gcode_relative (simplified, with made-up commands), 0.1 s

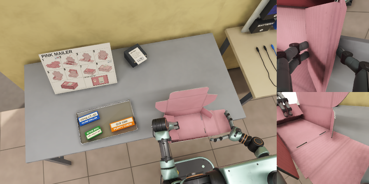R 361 -111 837, 71 67 -20, 69 -73 0, 126, tips 0 -101 126, 12 102 129, -12 100 130. L 400 181 844, 5 -38 -93, 1 93 -38, 55, tips 0 36 145, 12 -36 147, -12 -36 146. Base. Camera 145 444 2185, 37 -9 -93, -21 -98 1

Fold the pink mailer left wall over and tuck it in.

T1 G91 G1 X4.7 Y6.6 Z-0.8 A-0.2 B0.0 C4.2 S126.1
T2 G91 G1 X0.0 Y0.0 Z0.0 A0.0 B0.0 C0.0 S39.5
